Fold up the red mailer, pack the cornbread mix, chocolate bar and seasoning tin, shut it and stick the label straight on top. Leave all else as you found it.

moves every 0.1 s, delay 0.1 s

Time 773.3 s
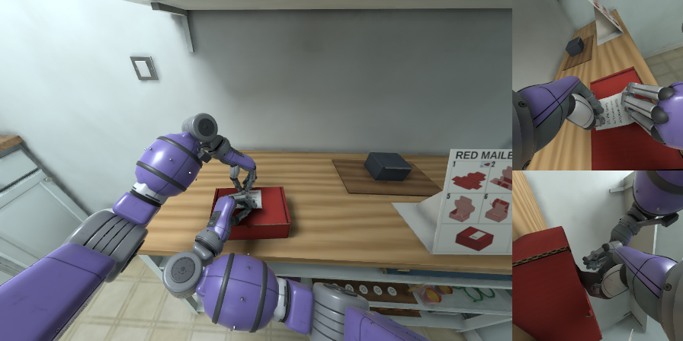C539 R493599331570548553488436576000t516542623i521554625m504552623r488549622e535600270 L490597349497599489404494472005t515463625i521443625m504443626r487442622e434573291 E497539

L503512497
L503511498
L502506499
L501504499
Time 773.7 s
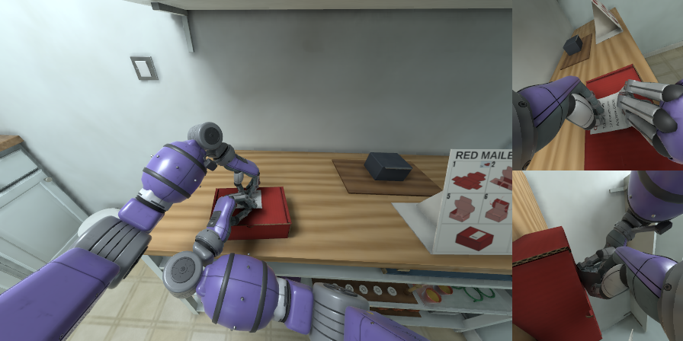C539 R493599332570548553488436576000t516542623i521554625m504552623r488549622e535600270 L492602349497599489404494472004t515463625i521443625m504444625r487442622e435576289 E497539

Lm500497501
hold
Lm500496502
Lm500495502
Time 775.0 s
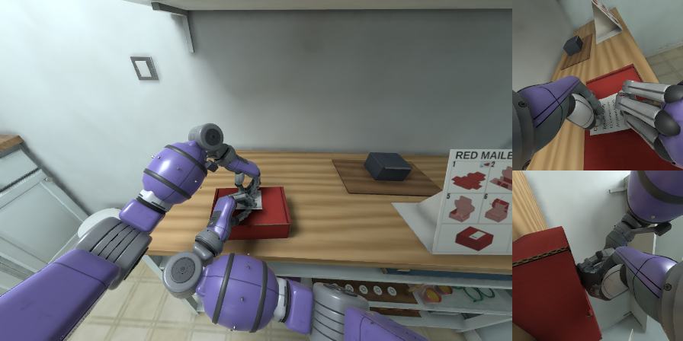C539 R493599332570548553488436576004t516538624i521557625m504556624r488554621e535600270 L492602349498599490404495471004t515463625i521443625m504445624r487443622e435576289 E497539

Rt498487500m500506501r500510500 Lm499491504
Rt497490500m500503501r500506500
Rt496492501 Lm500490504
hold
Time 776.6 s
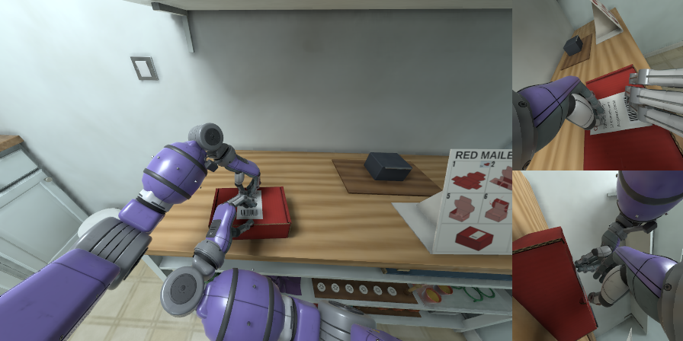C539 R494598324568549555484436575030t515524624i521570625m504569625r487570622e537604263 L492602349498599490404495471005t515463625i521443625m504444625r487443622e435576289 E497539

R539483499505495500500t500497500i500502500m500502500r500502500e543504492
R541484503505495500500i500502500m500502500r500502500e547500496
R544484509504496500500t500497500i500503500m500503500r500503500e545499490
R549486513503497500500e547496489 Lm499489504
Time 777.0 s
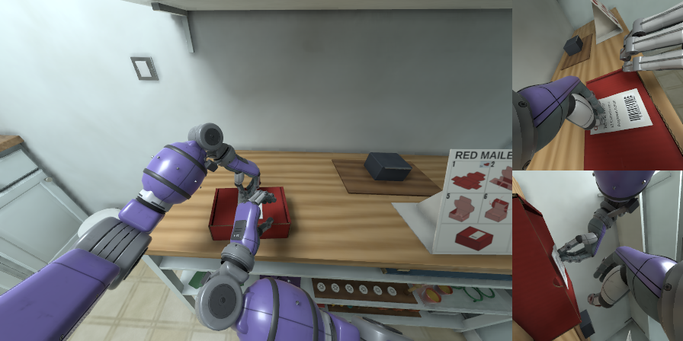C539 R508591323563545563479432570035t515522624i521572625m504572625r487573622e553606258 L492602349498599490404495471005t515463625i521443625m504444625r487443622e435576289 E497539

R550488516502498500500t500497500i499503500m500503500r500503500e548490495
R550489519502498500500e550484499
R549489520502498501500t501497500i500503500m500503500r500503500e550480499
R550489520502498501500i500502500e550476497
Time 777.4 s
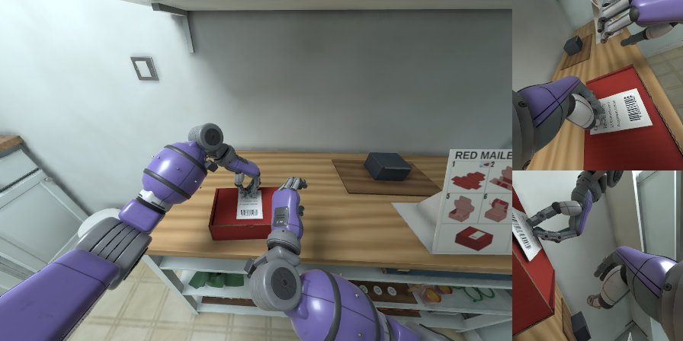C539 R529586330560544567476429567041t514519624i521575625m504575625r487576622e574603255 L492602349498599490404495471005t515463625i521443625m504443625r487443622e435576289 E497539

R549490520502497500500t500496500i500503500m500503500r500503500e549473495
R549490520502497500500t500498500e547469493 Lm499488505
R546491519502498500500t500497500i500503500m500503500r500503500e542468492
R541491516502498500500t500498500
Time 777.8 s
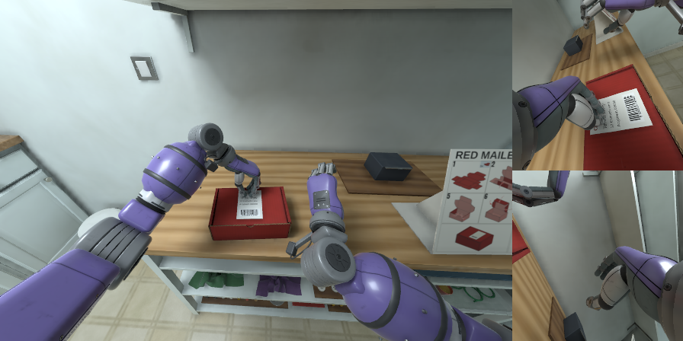C539 R550581338557542571474427564048t515515624i521578625m504578625r487579622e594591253 L492602349498599490404495471005t515463625i521443625m504444625r487443622e435576289 E497539

R525495510
hold
hold
R500501501 Lm500488505
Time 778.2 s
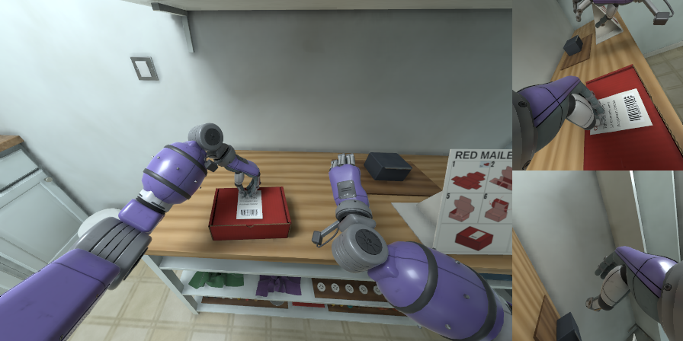C539 R561579342555541573473426562051t515514624i521580625m504580625r487581622e604583250 L492602349498599490404495471005t515463625i521443625m504443625r487443622e435576289 E497539

hold
hold
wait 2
L500504491
L501504482
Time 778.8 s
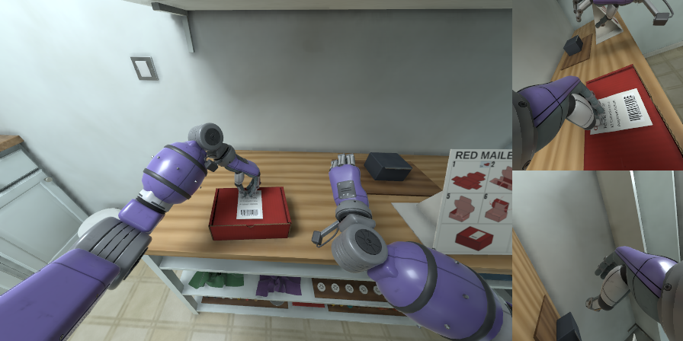C539 R561579342556541572473426562051t515514624i521580625m504580625r487581622e604583250 L492602348498599490404495471005t515463625i521443625m504443626r487443622e435576289 E497539

R500500500 L501505476
L500505475m500492503
L500505476498500501500m500494502
L500505475m500496502
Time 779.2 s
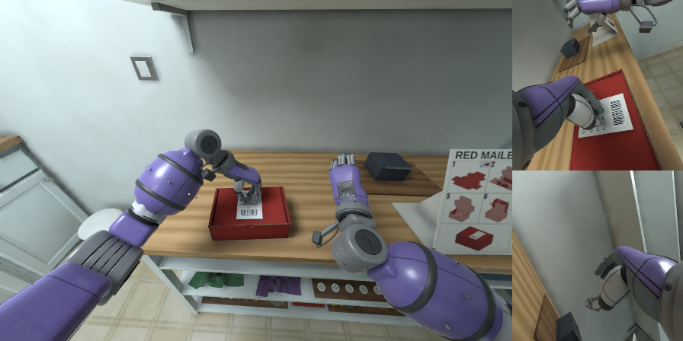C539 R561579342556541572473426562051t515514624i521580625m504580625r487581622e604583250 L493602340498600491404495471008t515463625i521443625m504437627r487443622e432580285 E497539

L500506475m500498501
L500504476m500499501
L500500480m500500501
L499494486t500501500i500499500m500500501r500499500
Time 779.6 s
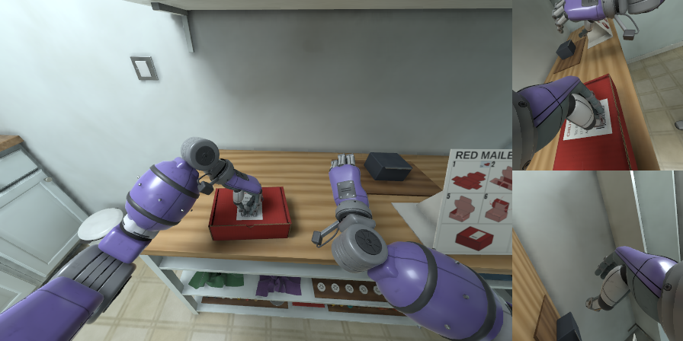C539 R561579342556541572473426562051t515514624i521580625m504580625r487581622e604583250 L493602330497599490404495471008t515463625i521443625m504437627r487443622e428585280 E497539

L496488491m500501500
L491484496t500502500i500498500m500503498r500498500
L484485497t500504500i500497500m500502497r500497500
L479488497t500502500i500498500m500502498r500498500
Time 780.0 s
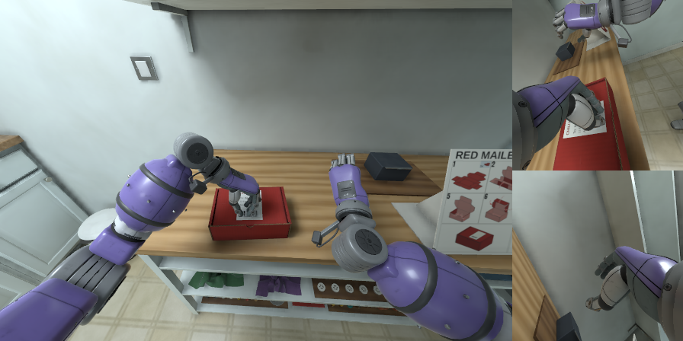C539 R561579342556541572473426562051t515514624i521580625m504580625r487581622e604583250 L490597326497599489404494471009t515465625i521442625m504439627r487441622e426584280 E497539

L477490497t500505500i500495500m500497499r500495500
L476491497t500502500i500498500m500499500r500498500
L477491496t501506500i500494500m500494500r500494500
L477491496t501501500i500499500m500499500r500499500
